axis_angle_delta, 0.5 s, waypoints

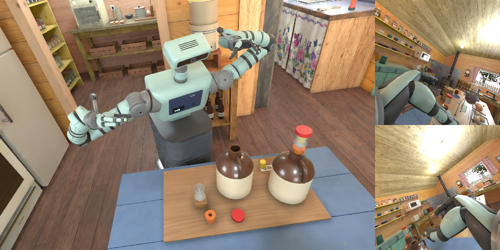R 463 -317 320, 32 94 -9, 89 -26 36, 22, tips 13 15 104, 14 62 105, 5 37 61. L 398 177 395, 73 -64 -25, -69 -66 -29, 81, tips 13 10 103, 18 -89 104, 3 -89 105. Camera 1067 -333 693, -75 27 -60, 41 91 -10

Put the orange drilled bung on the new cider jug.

right position: 13.6 3.7 -12.6; rotation: -0.64 0.64 0.43 18.2; gripper: 2.8; thumb: -0.1 -0.4 0.0; index: -0.1 0.6 0.0; middle: 0.0 0.0 0.1
left position: 0.0 0.0 0.0
